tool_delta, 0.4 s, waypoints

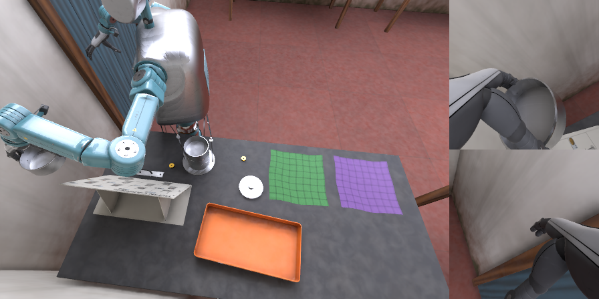R -669 745 1065, 0 100 1, -91 0 -42, 96, tips 15 -33 110, 21 125 110, 4 127 111. L -609 617 338, 11 99 0, 99 -11 3, 96, tips 15 20 119, 21 -112 121, 4 -108 125. Base. Camera 965, 1 86 51, 100 -2 0

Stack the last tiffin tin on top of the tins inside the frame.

R500500500500500500500t500500500i500500500m500499500 L595463505500499517500t499495501i499507503m500505501 B500500500
